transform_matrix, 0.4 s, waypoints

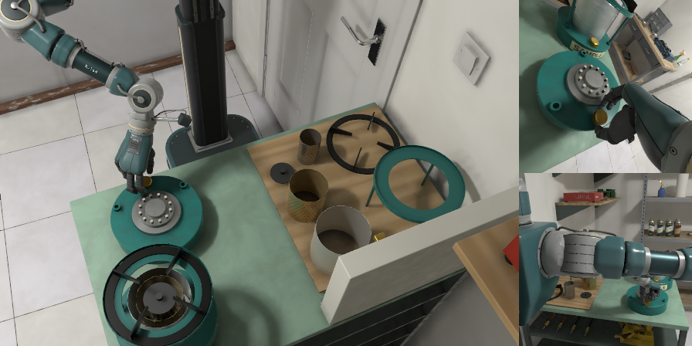R 472 -341 82, -1 -1 -100, 76 -65 0, 41, tips 14 19 124, 24 75 125, 7 75 125, -10 40 65, -22 39 59. Base. Camera 1228 -382 1212, -50 23 -84, 38 92 3
matrix: 0.647 0.762 -0.008 0.472 0.762 -0.647 -0.006 -0.341 -0.010 -0.002 -1.000 0.082; gripper: 0.041; thumb: 0.014 0.019 0.124; index: 0.024 0.075 0.125; middle: 0.007 0.075 0.125; ring: -0.010 0.040 0.065; little: -0.022 0.039 0.059
base: 0.000 0.000 0.000

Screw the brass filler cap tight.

matrix: -0.035 0.999 -0.007 0.471 0.999 0.035 -0.002 -0.342 -0.001 -0.007 -1.000 0.081; thumb: 0.015 0.020 0.124; ring: -0.010 0.040 0.066; little: -0.021 0.039 0.059
